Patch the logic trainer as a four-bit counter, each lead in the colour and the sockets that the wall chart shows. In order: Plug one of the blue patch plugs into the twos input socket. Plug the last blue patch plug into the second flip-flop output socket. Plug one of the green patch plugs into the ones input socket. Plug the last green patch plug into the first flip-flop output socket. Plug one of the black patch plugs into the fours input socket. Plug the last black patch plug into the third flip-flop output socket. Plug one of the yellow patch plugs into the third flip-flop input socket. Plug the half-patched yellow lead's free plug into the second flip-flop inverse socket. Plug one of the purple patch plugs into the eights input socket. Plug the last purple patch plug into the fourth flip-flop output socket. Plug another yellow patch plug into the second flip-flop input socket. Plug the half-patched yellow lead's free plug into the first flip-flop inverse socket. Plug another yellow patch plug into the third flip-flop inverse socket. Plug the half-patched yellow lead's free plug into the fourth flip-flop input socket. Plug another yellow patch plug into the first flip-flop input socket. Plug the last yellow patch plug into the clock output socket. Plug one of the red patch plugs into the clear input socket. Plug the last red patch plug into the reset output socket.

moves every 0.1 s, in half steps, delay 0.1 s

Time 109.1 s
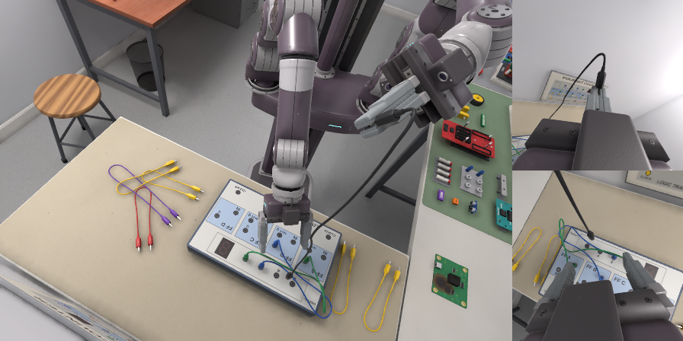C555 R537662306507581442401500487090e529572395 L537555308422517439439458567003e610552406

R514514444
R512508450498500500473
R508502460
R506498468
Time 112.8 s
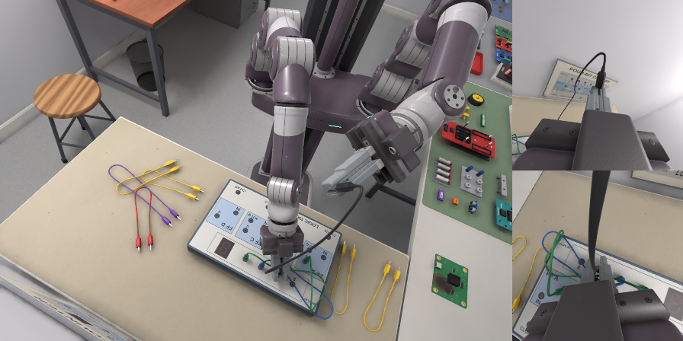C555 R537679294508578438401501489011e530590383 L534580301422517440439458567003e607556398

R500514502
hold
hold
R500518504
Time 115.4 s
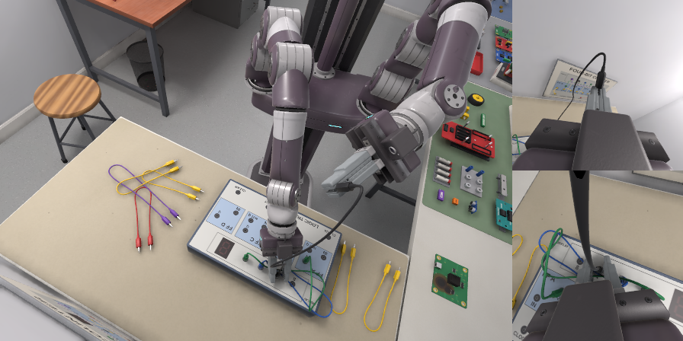C555 R538683294508578437401501489024e530593384 L534580301422517440439458567003e607556398

R500498504
R498488510
R498480516
R498476520
R498478520
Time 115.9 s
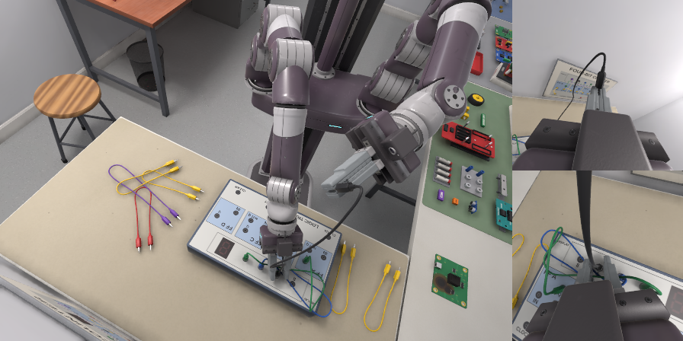C555 R537681296508578437401501489024e530591385 L534580301422517440439458567003e607556398

R498486512
R498496506
hold
hold
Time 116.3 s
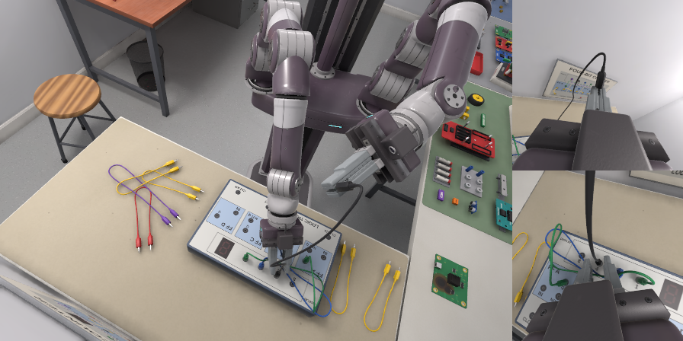C555 R537678298508578437401501489024e529589387 L534580301422517440439458567003e607556398

R500498504500500502503
hold
R500496504
R498486514
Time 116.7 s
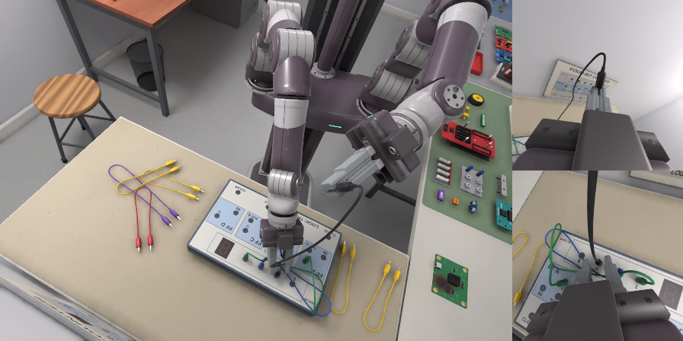C555 R537678298507578438401500489027e530588387 L534580301422517440439458567003e607556398

R496472524
R496460534
R496454540502500498500
R496448544504498498500
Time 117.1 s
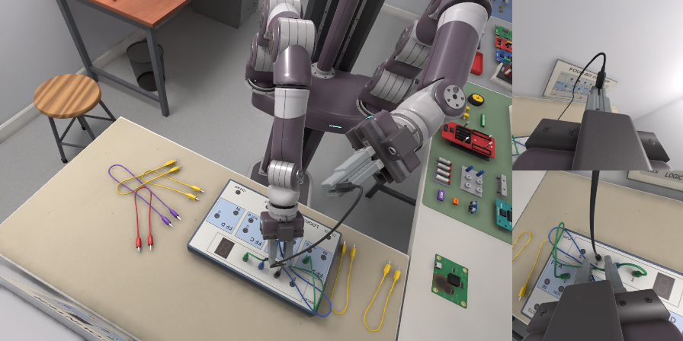C555 R537673303507578437401500489027e529583392 L534580301422517440439458567003e607556398

R496442546508498498500 L500502502
R498428554514496496500 L498518502498500498500
R496416562518494494500 L496540502496502494500
R496408570522494492500 L492566502492506492500
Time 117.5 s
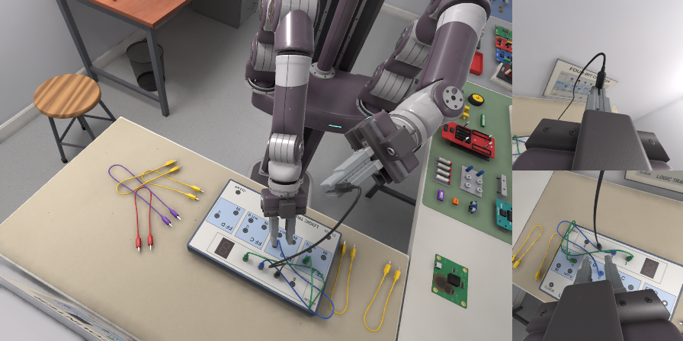C555 R536662311509580441401502488027e528571401 L534580301422517440439458567003e606556398

R496406570522494492500 L488588502490508490500
R496416562520494494500 L488606502488508488500
R498428554518496494500 L488614504488510488500
R500444542516496496500 L492618514488510488500
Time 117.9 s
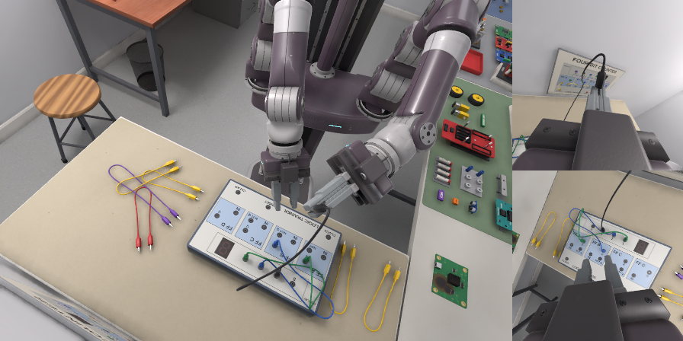C555 R535641327517587454402510484027e526559415 L531600301421519442439468573003e603560392

R500460528510496496500 L500614528488508490500
R500478516506498498500 L508608548488508490500
L514596558490508492500e488520480
L514574554494506494500e490516486
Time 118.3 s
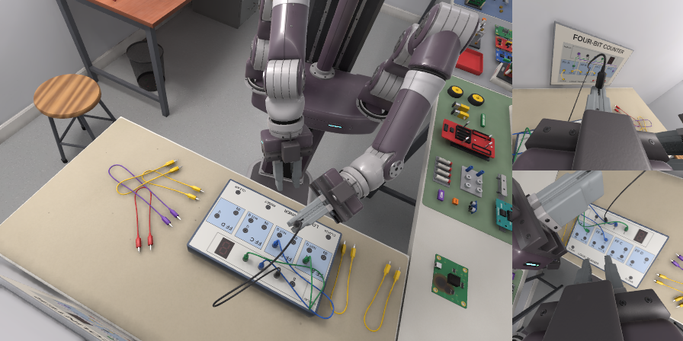C555 R535632333520590462403514482027e526556420 L531625306419520446442480579003e600567384

L512556544496504496500
Re500500498 L512546538496502496500e502526506
Re500496498 L510538534496502498500e508534520
Re500496498 L510532530498502498500e510534522
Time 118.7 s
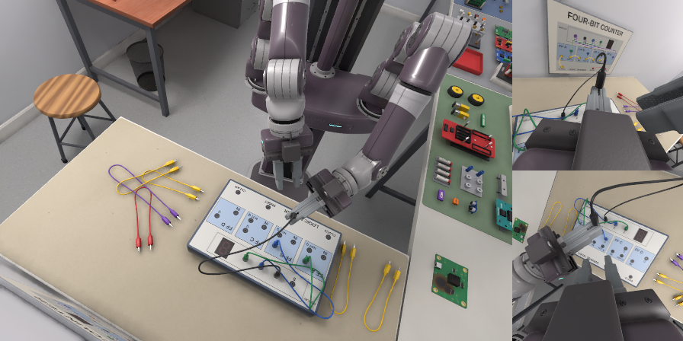C555 R535632333520590462403514482027e526556420 L533639316418521447444485581003e599571383

L506520520e506520514
hold
hold
hold
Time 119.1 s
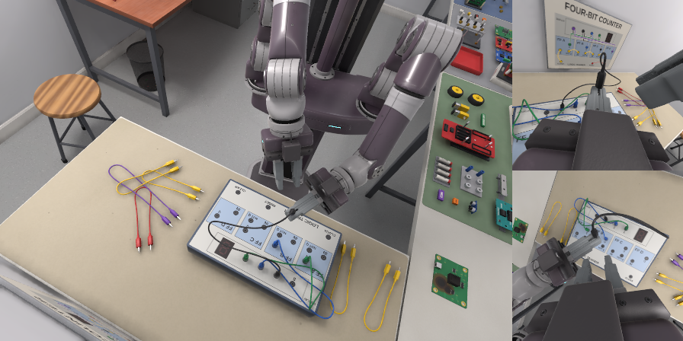C555 R535632333520590462403514482027e526556420 L535644320417521448444486582003e600576386

hold
hold
hold
hold
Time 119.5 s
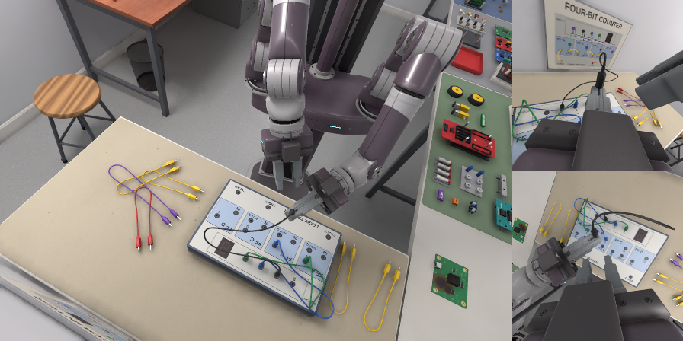C555 R535632333520590462403514482027e526556420 L534644320417521448444486582003e600576386

hold
hold
hold
hold
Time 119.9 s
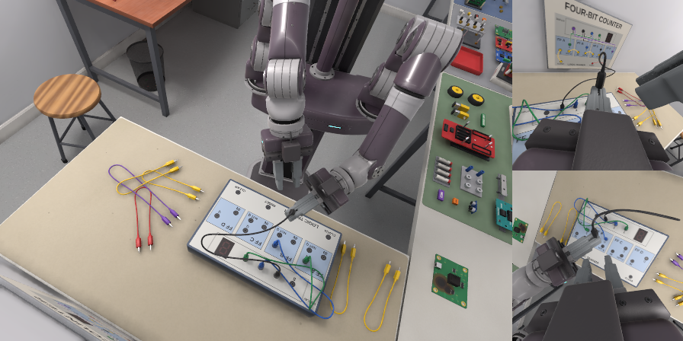C555 R535632333520590462403514482027e526556420 L534644320417521448444486582003e600576386

hold
hold
hold
R502504488
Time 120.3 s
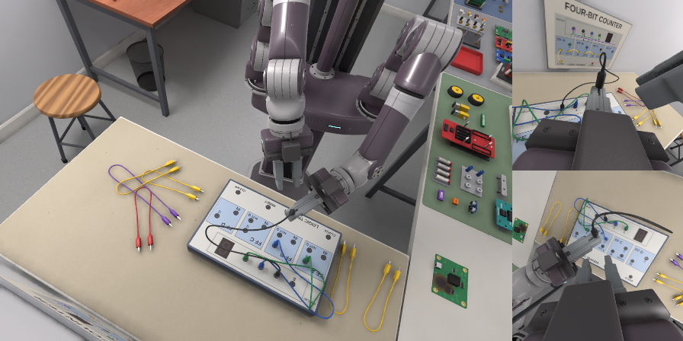C555 R535632333520590462403514482027e526556420 L534644320417521448444486582003e600576386

R504508474
R508514460502500498500
R508516454
R508514456
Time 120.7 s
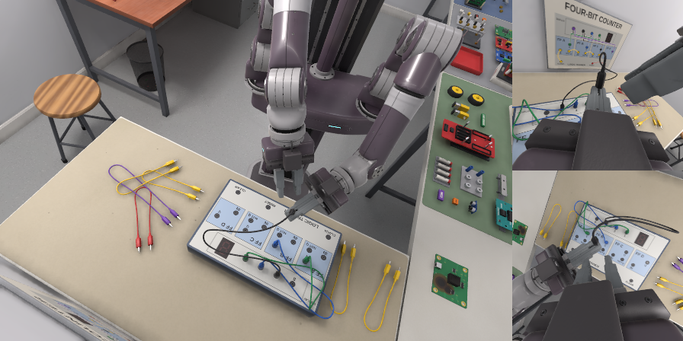C555 R535634329520591462403514482027e526558414 L534644320418521448444486582003e600576386

R508508464
R508504470
R506504474
R504502486
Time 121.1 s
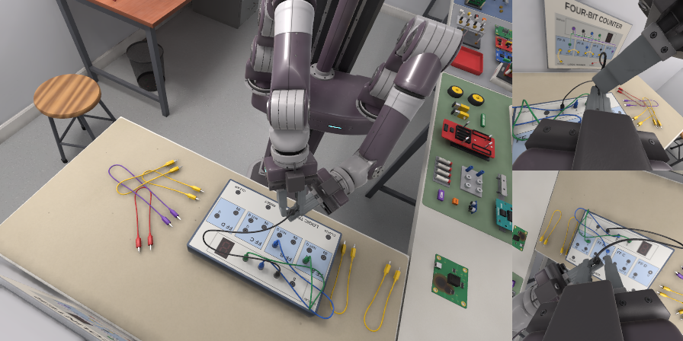C555 R537637319520591463403515483027e526562406 L534644320417521448444486582003e600576386

hold
hold
hold
R500498502500500500473
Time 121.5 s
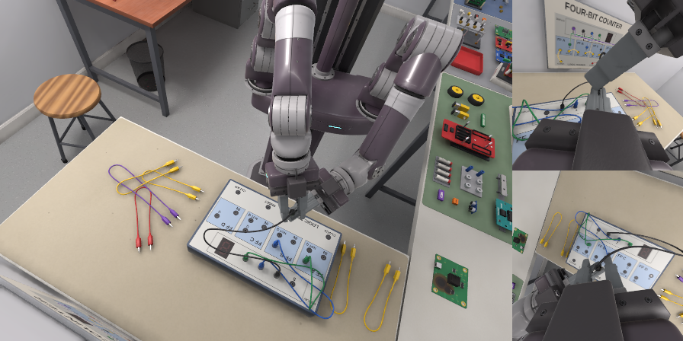C555 R538637317520591463403515483027e526563404 L534644320417521448444486582003e600576386

hold
hold
hold
hold
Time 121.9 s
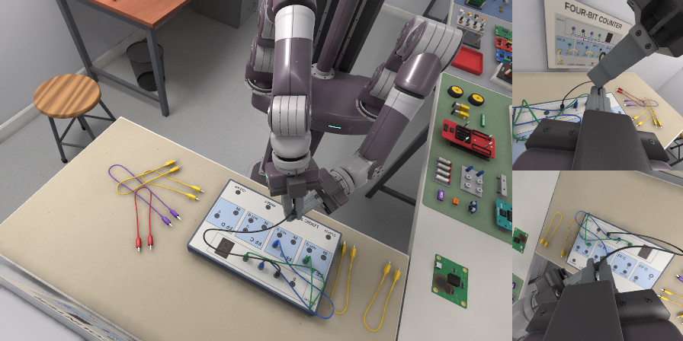C555 R537637317521591463403515483011e526563404 L534644320417521448444486582003e600576386

hold
L502498502500500500532
hold
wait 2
L508498508502500496500
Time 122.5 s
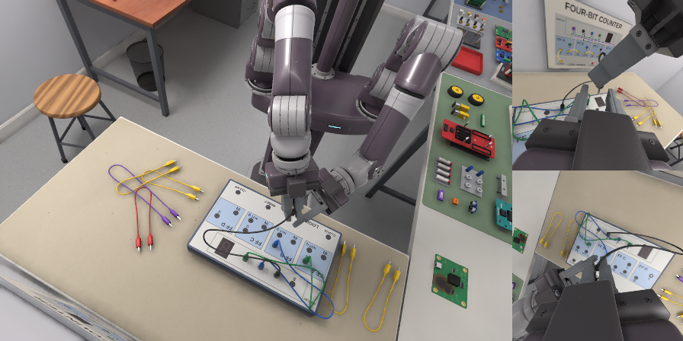C555 R537637317521591463403515483011e526563404 L535644320417521448444486582035e600576386

L522498516506500490500e516484520
Re500502500 L538498520510500484500e528480534
L554500518512498482500e534476538
R496502506498500502500 L572500508516494478500e536472532
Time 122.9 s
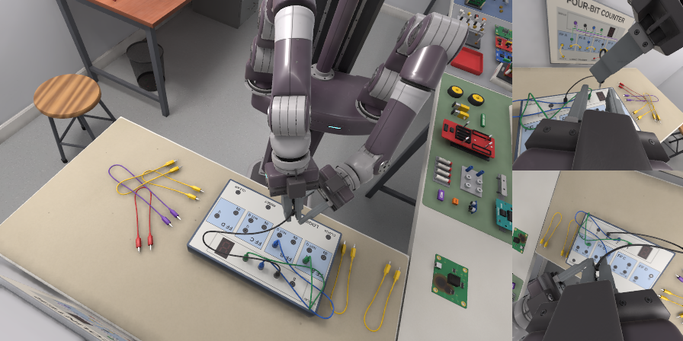C555 R537637317521591463403515483011e526564404 L538644322419527448444486581035e603573391

R482510514494502504500 L592502496520490474500
R466520524488506506500 L608500488522486472500
R450530538484508508500 L614502486522484472500
R438540546480508510500 L618502486522482472500
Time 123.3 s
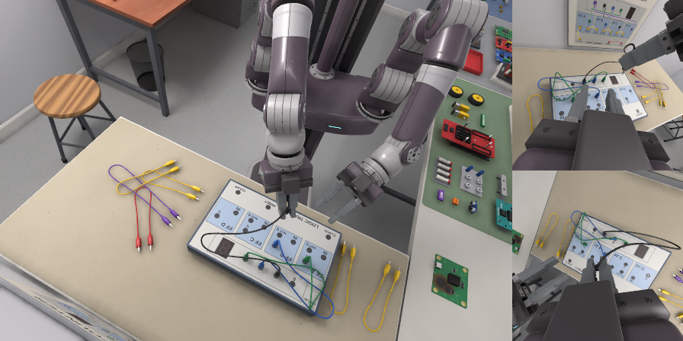C555 R534640319518589459402512484011e525562407 L558645321430549449436487575035e611566397

R434546550478510510500 L620506488524482472500
R438550548480510510500 L622510488524480472500
R454552534488508510500 L622512490524480474500
R470556520494504508500 L624514492524478474500
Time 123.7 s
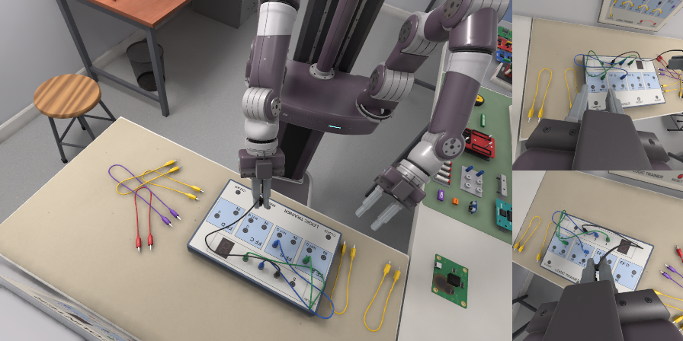C555 R520650329509582444401504489011e522560415 L584646318448570451424489564035e618560399

R486560508496502504500 L622516492522478474500
R494560502 L614516494520478476500
R500560498 L604512498518480478500
R502554494 L582508498514484482500
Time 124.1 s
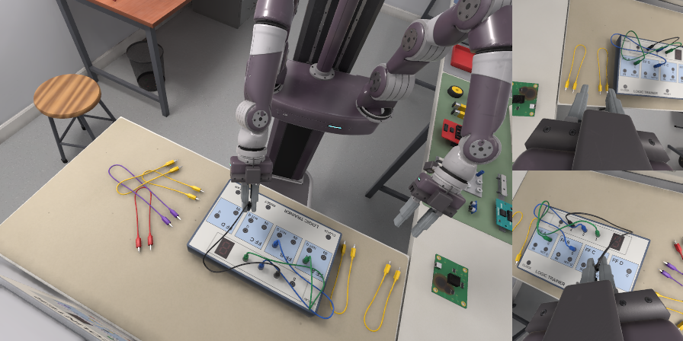C555 R516663331505581441400500491011e521569415 L610649316469585457414494550035e623558396

R502544492 L558506498508488486500
R502536490 L534504500504492490500
R502530488 L514502502
R502520490
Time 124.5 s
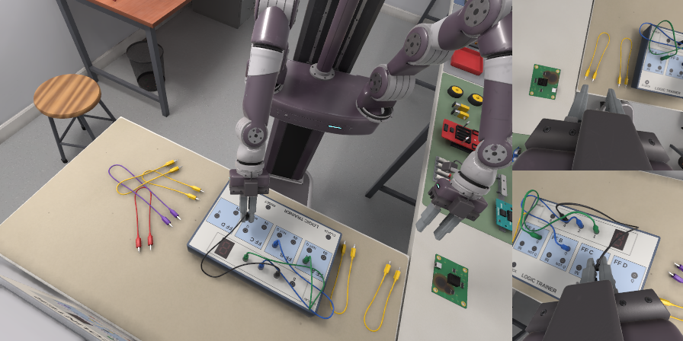C555 R516673329505581441400500491011e521579411 L623651316481590461409499542035e625559394

R500508496
R500500502 L500498502
hold
hold
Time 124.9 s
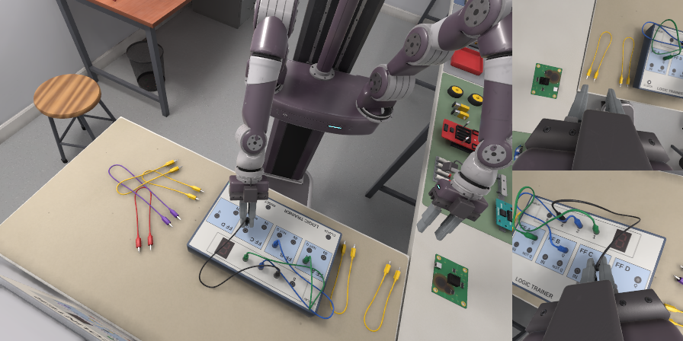C555 R516677327505581441400500491011e521582410 L624651316483590461409500541035e625559394

hold
R500506498
R502514496
R502514494
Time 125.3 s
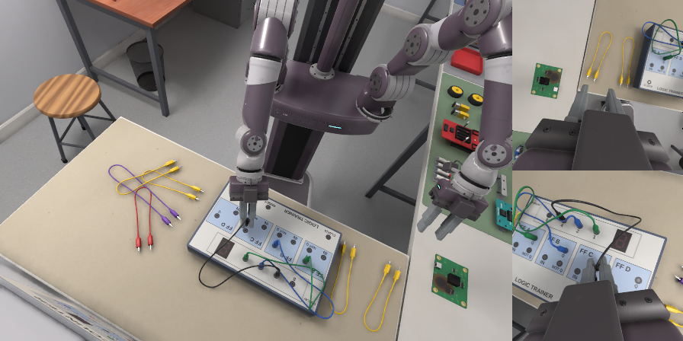C555 R517677327505581441400500491011e521582410 L624651316483590461409500541035e625559394

R500510492
R500506492
R500504494
R500510498
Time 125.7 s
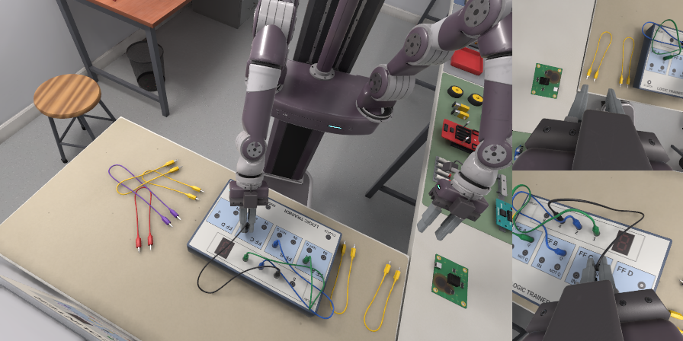C555 R517680324505581441400500491011e521585408 L624651316483590461409500541035e625559394

R500516502
R500514502
hold
hold
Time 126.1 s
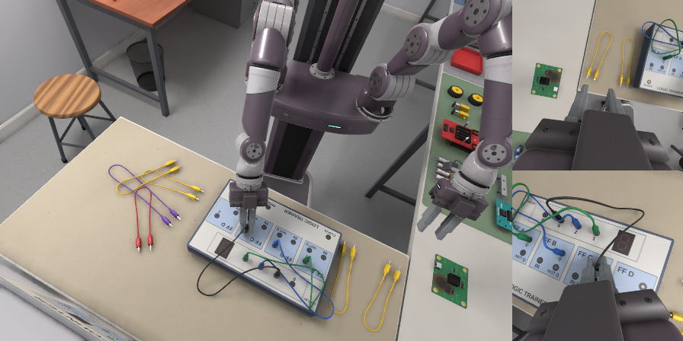C555 R517681324505580440400500491011e521587408 L624651316482590461409500541035e625559394

R500518504
R500528506
R500530508
R500532508 L498500498
hold
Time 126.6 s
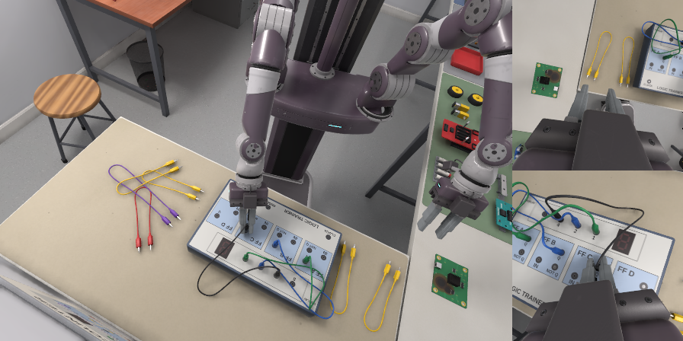C555 R517682325505579439400499491011e521590409 L624651316482590461409500541035e625559394

hold
hold
hold
R500508504
